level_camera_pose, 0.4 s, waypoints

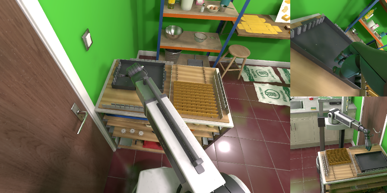R -48 687 626, 1 100 -1, 12 1 99, 12, tips 15 34 122, 24 61 123, 6 61 123, -9 32 78, -18 32 70. Base. Head 10 53. Camera 1669, 0 80 60, 100 0 0
R488672407501600499512501599012t500500500i500500500m500500500r500500500l500500500 B500500500 E500500

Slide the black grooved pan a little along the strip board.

R487675407501600500512500599012m500499500r500500499l500500501
